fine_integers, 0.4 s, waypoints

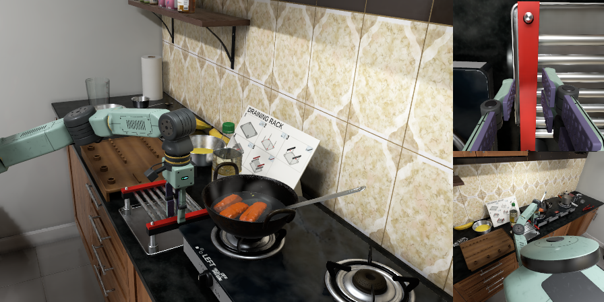R 716 -414 101, 0 0 -100, -5 100 0, 29. Base. Camera 364 -1334 699, 43 81 -39, 89 -46 4
71631,-41385,10140,740,-31391,-36,2936,0,0,0

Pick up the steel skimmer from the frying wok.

72926,-38356,15982,3761,-32649,-579,6939,-5,5,0
